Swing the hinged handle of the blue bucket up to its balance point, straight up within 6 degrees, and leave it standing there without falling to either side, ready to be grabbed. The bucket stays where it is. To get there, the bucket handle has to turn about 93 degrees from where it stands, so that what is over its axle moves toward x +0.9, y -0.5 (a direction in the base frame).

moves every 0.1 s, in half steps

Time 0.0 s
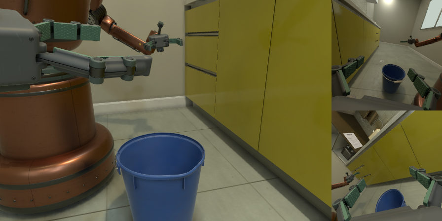C519 R486505334575507566562529427138e361465321 L502512512524511403403511478138e406471577

R500500500500500500468
R499502508498498500500
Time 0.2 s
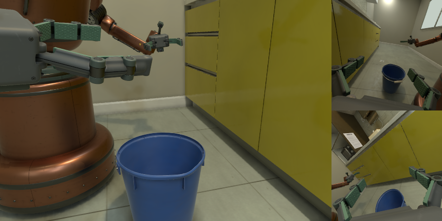C519 R486505334575507566562529427134e361465321 L502512512524511403403511478138e406471577

R498508523492492499500
R498516545484486499500
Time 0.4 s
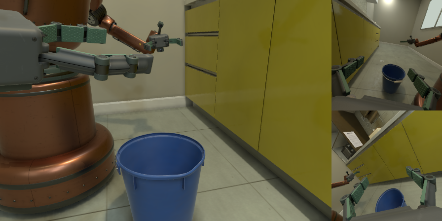C519 R485505336573509568564527428119e361465321 L502512512524511403403511478138e406471576

R498524567476478500500
R498532586471472499500
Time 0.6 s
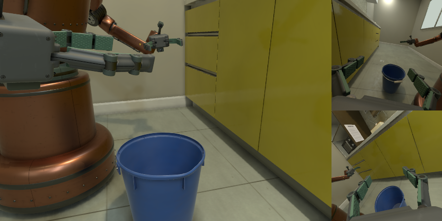C519 R485508342569513571568522430106e362465321 L502512512524511403403511478138e406471576

R498536598467468500500
R497542602464466501500
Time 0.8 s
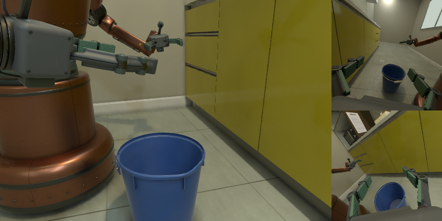C519 R485510348564518575573517433106e365464320 L502512512524511403403511478138e406471576

R495544605462464501500
R495546605462464501500
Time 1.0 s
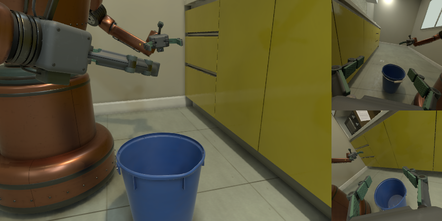C519 R485514358555528579580509441106e367463319 L502512512524511403403511478138e406471576

R495548603464464501500
R494550601464464501500e557482489
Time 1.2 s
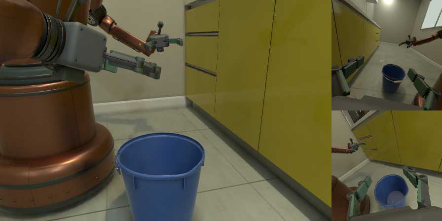C519 R484518367547536581586503449106e371462319 L502512512524511403403511478138e406471576

R494552601462464501500e561480491
R494552599461464499500e568480492
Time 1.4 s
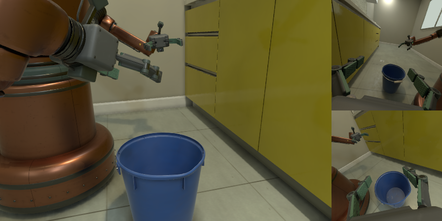C519 R484523375539545580591498458106e376461318 L502512512524511403403511478138e406471576

R496554598461466499500
R495558596461466499500
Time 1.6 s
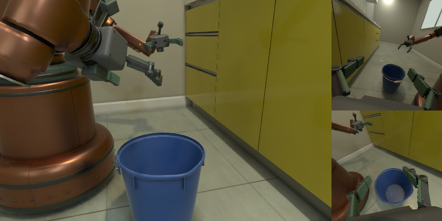C519 R484527383531553579594494467106e382460318 L502512512524511403403511478138e406471576

R495560594462466501500
R493562593462464501500
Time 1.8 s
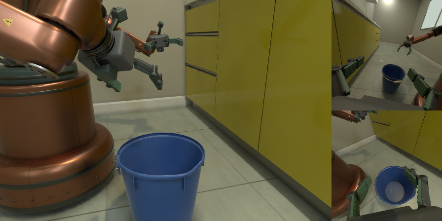C519 R483532391524562575597491477106e388459318 L502512512524511403403511478138e406471576

R494562591462464501500
R492564591462464501500
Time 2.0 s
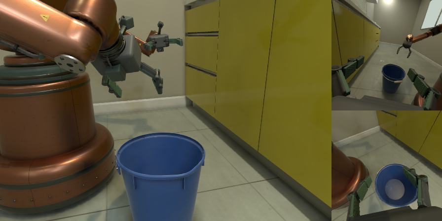C519 R483538399516569570599489488106e396458320 L502512512524511403403511478138e406471576

R494566589462464501500
R494570587464466501500
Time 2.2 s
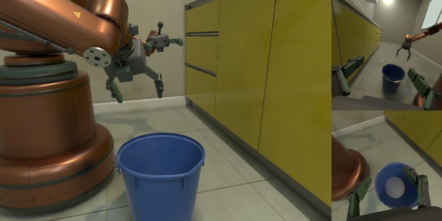C519 R482543406509576564599488499106e405457322 L502512512524511403403511478138e406471576

R493574585463466499500
R493576581461466499500
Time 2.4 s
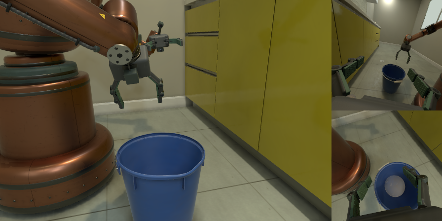C519 R482549413504582557599489510106e414457327 L502512512524511403403511478138e406471576

R492576579461464499500
R493578574461464499500e619496596
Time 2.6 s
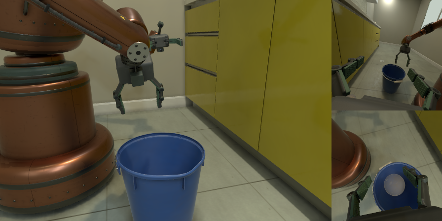C519 R481554418500587550598490518106e424457333 L502512512524511403403511478138e406471577

R491580573461464499500
R492580569463466499500
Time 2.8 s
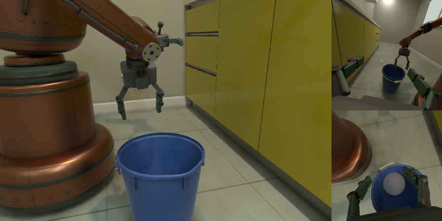C519 R480562425495593538595493532106e433457341 L502512512524511403403511478138e406471577

R491576563465468500500
R493566552469474500500
